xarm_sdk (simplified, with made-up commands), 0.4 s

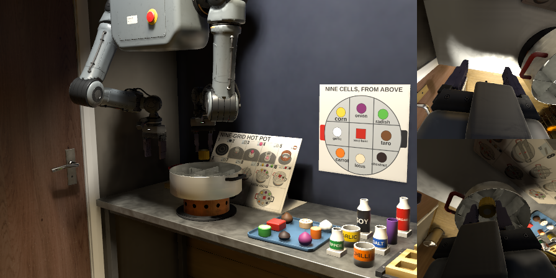R 267 70 229, 0 0 -100, 69 -73 0, 41. L 184 265 197, 0 0 -100, -1 -100 0, 80. Base. Camera -1078 -1147 540, 74 66 -15, 66 -75 -3
right.set_servo_cartesian([267.1, 70.0, 228.8, -180.0, 0.0, 43.5])
right.set_gripper_position(371)
left.set_servo_cartesian([184.1, 264.7, 197.4, 179.8, 0.0, -0.7])
left.set_gripper_position(721)
base.move(0.0, 0.0, 0.0)

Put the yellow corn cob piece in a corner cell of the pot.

right.set_servo_cartesian([268.4, 70.2, 209.3, -180.0, 0.0, 44.0])
right.set_gripper_position(326)
left.set_servo_cartesian([184.3, 264.9, 197.4, 179.8, 0.0, -0.7])
